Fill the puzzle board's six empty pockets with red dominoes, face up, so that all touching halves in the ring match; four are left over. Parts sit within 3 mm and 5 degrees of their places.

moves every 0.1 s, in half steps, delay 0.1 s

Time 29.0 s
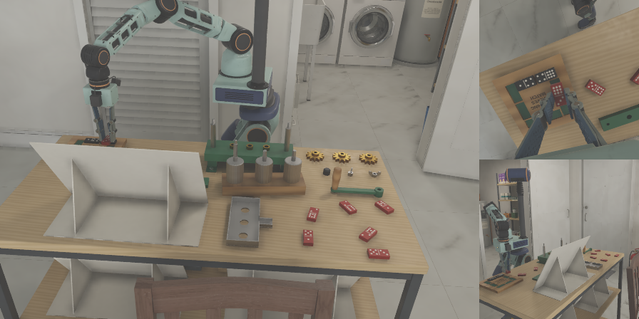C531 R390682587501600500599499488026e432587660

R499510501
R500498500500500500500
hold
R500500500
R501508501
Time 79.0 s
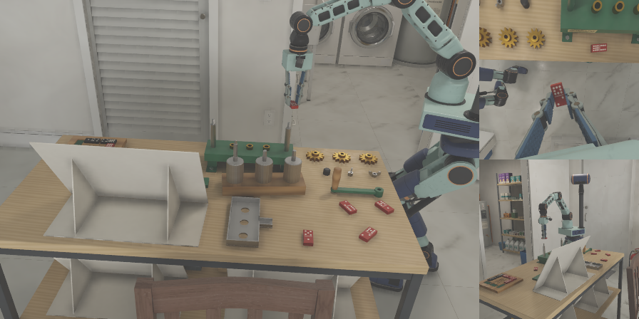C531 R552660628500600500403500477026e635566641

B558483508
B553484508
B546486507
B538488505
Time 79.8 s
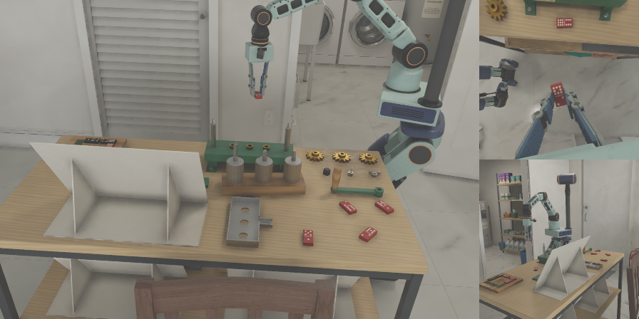C531 R521661648501600500404501473026e604566664

B508500503
R499500499 B515500507
B522500509
B528500512
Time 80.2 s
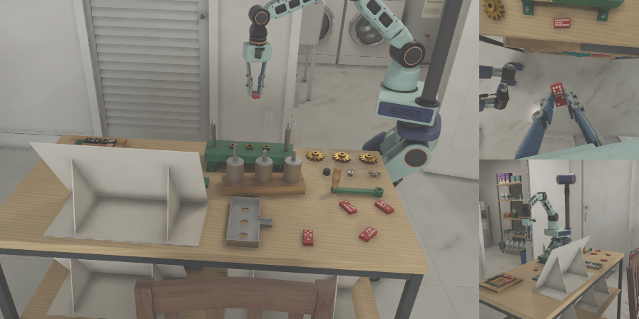C531 R519660647500600500404500472026e602566664

B533499514
B538499516
B543500518
B548500521
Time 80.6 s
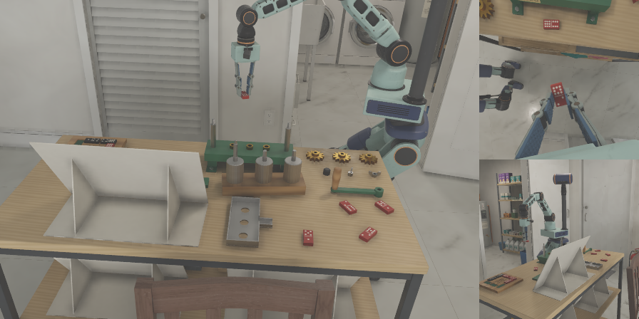C531 R507660646500600500405500469026e589566666

B552500523
B557500525
B560500526
B562500527
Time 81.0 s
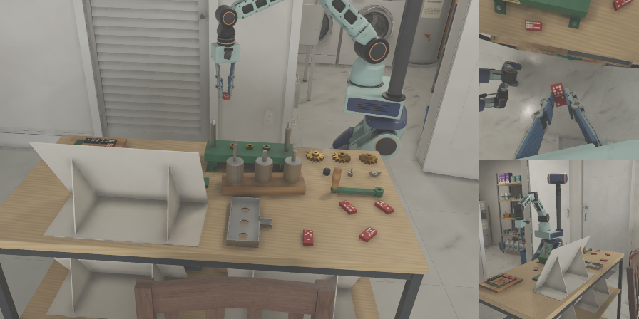C531 R488660642500600500407500462026e568566668

B566500528
B569501529
B571501530
B572501532
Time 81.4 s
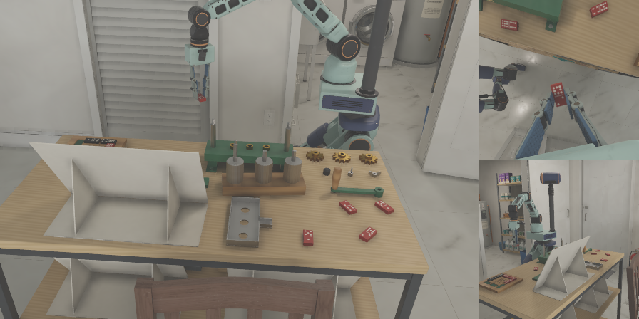C531 R464660636500600500411500454026e542566669

B573500532
B573500532
B573501531
B573501532
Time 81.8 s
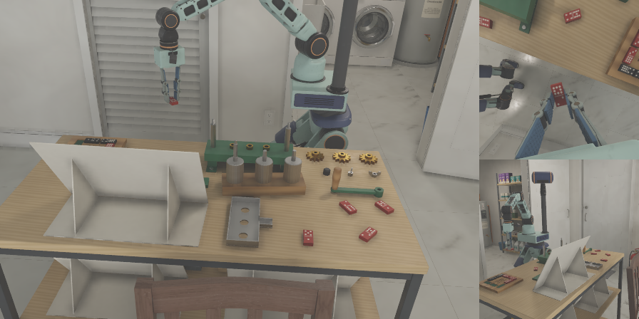C531 R438660627500600500416500446026e513566667

B573501531
B572500531
B568500529
B567500529
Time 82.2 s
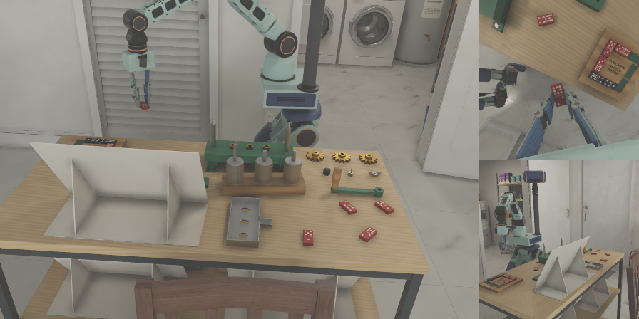C531 R414661615500600501421501438026e484566662

B563501527
B559501526
B556500525
B553500523
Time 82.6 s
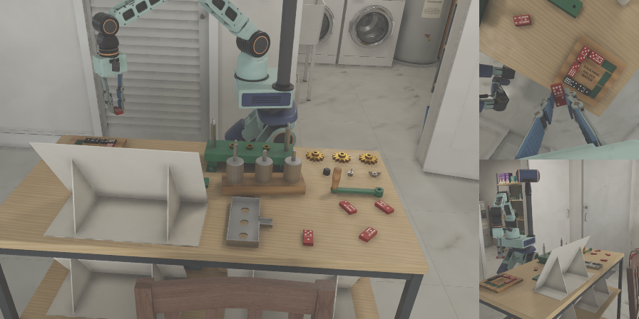C531 R393660603500600501427500432026e459566655

B548500520
B543500518
B537499516
B532499514
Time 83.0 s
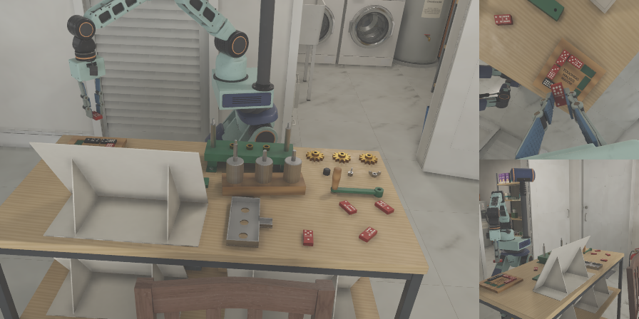C531 R378660592500600501431501427026e441566649

B526500512
B521500509
B516500507
B510500504
